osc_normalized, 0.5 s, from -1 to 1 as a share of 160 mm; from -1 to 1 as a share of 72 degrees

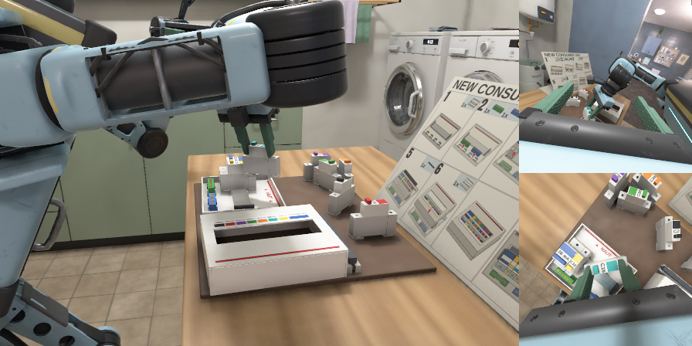R 457 -41 128, 31 18 -93, 64 -77 7, 44. L 402 131 342, 25 -97 -7, -96 -25 7, 110. Base. Camera 182 -755 344, 34 88 -33, 93 -36 -1

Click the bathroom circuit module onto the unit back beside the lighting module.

[-0.238, 0.151, -0.066, -0.032, -0.016, 0.462, 0.36, 0.000, 0.000, 0.000, 0.000, 0.000, 0.000, -1.00, 0.000, 0.000, 0.000]
